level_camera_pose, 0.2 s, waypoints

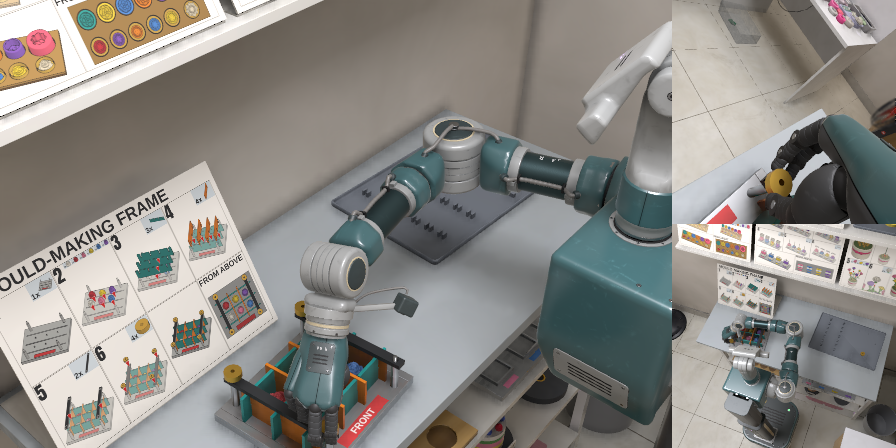R -14 943 768, 0 100 2, -22 2 -97, 18, tips 15 30 124, 23 64 125, 6 63 125, -10 41 58, -21 39 53. Base. Camera 1034, 0 61 79, 100 1 0
R496736442500600502478502403018t500500500i500500500m500500500r500500500l500500500 B500500500

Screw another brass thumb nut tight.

R497736442501600501444501417004t504535484i498482493m500484493r500500499l500501498
